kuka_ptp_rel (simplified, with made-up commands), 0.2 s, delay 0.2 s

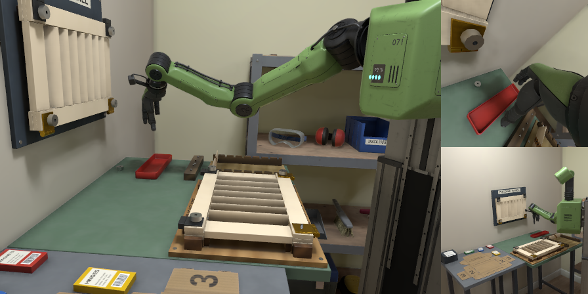R joints 35 48 74 -105 66, 479 -613 168, -6 -4 -100, -7 -100 5, 92, tips 15 -7 125, 24 100 125, 6 101 126, -10 40 66. Torso joints 723. Base. Camera 775 503 364, -44 -87 -23, -89 44 4

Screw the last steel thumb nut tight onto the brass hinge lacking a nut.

PTP_REL {A1 0.05, A2 0.01, A3 -0.11, A4 0.08, A5 -0.04}
GRIP(91.9)
SET_torso({t1 -17.8})
